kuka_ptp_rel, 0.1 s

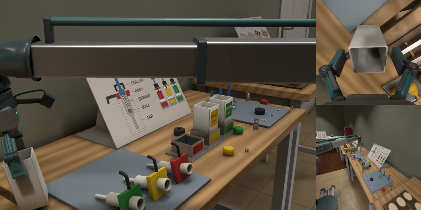R joints -37 91 285 277 -3 -101 -17, 838 586 100, -11 -15 -98, -81 59 0, 85. Torso joints 639. Base. Camera 224 931 425, 57 -77 -29, -80 -59 -1

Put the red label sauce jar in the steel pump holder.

GRIP(45.2)
